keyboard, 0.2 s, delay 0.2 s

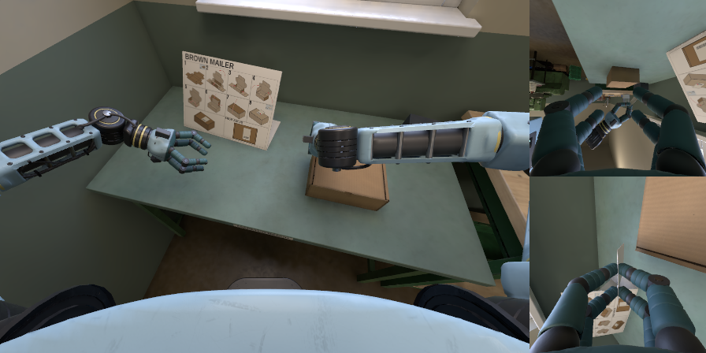R 157 405 393, 12 66 74, -10 75 -65, 0, tips 18 -5 131, 19 6 131, -19 6 130, -19 -6 130. L -177 425 340, 87 50 -1, 1 0 100, 40, tips 18 28 131, 19 -28 131, -19 -28 131, -19 28 131. Base. Head 0 57. Camera 608, 0 84 54, 100 0 0

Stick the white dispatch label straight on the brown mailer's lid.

R> a48 r2 s11 k1 q2
